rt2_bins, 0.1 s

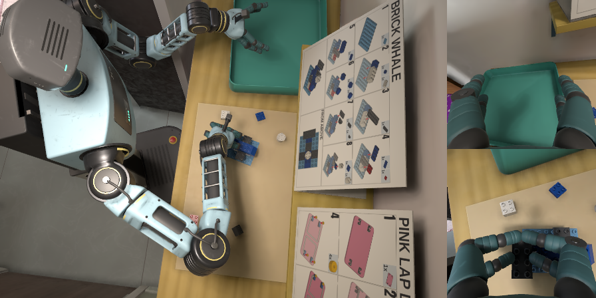R 393 -89 72, 29 42 -86, 79 -61 -3, 0, tips 19 -7 108, 19 7 108, -19 19 108, -19 -18 109. L 576 154 277, 88 -7 -47, -22 -93 -28, 112, tips 19 66 131, 19 -66 131, -19 -66 131, -19 66 131. Base. Camera 308 -390 1147, 5 22 -97, 96 -27 -1

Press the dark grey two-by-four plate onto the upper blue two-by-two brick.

0 128 128 127 129 129 128 255 128 128 128 128 128 128 128 128 128 128 128 128 128 128 128 128 128 128 0 128 128 128 128 128 128 128 128 128 128 128 128 128 128 128
